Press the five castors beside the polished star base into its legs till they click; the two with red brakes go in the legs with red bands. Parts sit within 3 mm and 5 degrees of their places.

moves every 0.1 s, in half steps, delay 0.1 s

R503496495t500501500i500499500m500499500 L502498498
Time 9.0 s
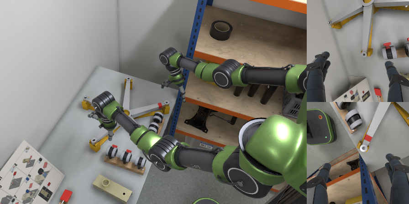C552 R552799501500600500428500570126t500425646i512574647m488574647e597713455 L458790435466588533563548439126t500575645i512426647m488426647e528727366

R503500493504496501500t500509500i500491500m500491500 L502492500502500502500
R500508492508490500500t500512500i500488500m500488500 L505484503505502503500
R497518486516478501500t500511500i500489500m500489500 L507468505512506508500
R492526479525464503500t500510499i500490499m500490499 L514450508519508513500
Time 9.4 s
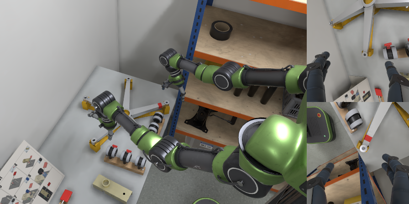C552 R551800500500600504425497566108t500436646i512562647m488562647e598716452 L458787436465586536561551439126t500575645i512426647m488426647e529729365

R494528467535452503500t500511500i500489500m500489500 L520428508526512517500
R500520455545442503500t500511500i500489500m500489500 L531406504531514523500
R510502447551436500500t500512500i500488500m500488500 L542390496534516526500
R523484439553436498500t500511500i500489500m500489500 L553380488536516528500
